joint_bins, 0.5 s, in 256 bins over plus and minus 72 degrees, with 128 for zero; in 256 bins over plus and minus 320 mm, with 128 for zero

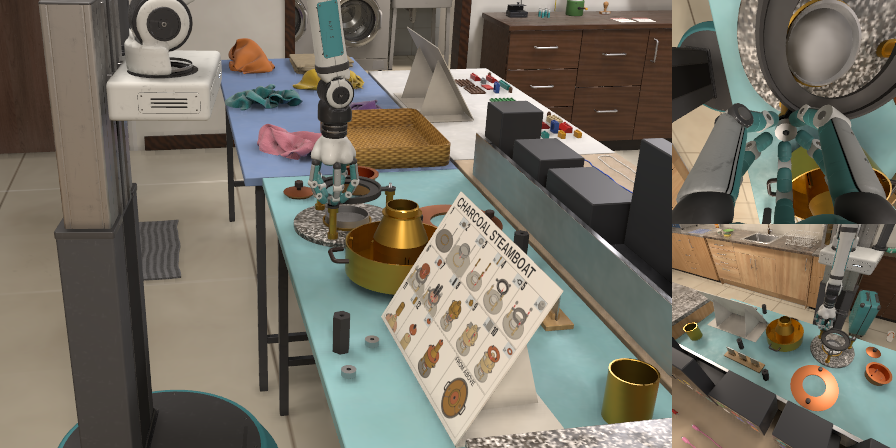R joints -15 45 126 -1 10 63, 425 100 122, -1 -1 -100, 69 -73 0, 30, tips 0 -24 146, 23 -8 146, 14 18 147, -12 18 146, -23 -5 147. Torso joints 860. Base. Camera 325 -1762 847, 5 92 -39, 100 -5 2

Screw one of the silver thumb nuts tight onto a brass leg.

127 128 128 122 128 29 46 128 128 128 128 128 128 128 128 128 128 128 128 128 128 128 128 128 128 128
